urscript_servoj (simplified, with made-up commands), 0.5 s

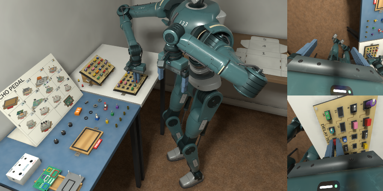R joints 77 43 -112 124 -116 71 38, 310 -148 886, 0 0 -100, 76 -65 0, 8. L joints 126 83 -93 127 -66 112 -105, 292 338 1208, 0 0 -100, 43 -90 0, 110. Torso joints 486. Base. Camera 618 1064 1817, -21 -73 -65, -95 31 -4
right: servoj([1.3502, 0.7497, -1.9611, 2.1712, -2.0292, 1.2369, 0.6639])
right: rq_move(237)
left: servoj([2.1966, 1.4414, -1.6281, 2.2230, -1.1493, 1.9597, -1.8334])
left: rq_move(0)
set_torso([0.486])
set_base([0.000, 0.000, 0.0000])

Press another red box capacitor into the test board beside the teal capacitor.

right: servoj([1.3489, 0.7499, -1.9615, 2.1711, -2.0323, 1.2363, 0.6652])
right: rq_move(214)
set_base([0.000, 0.000, -0.0003])
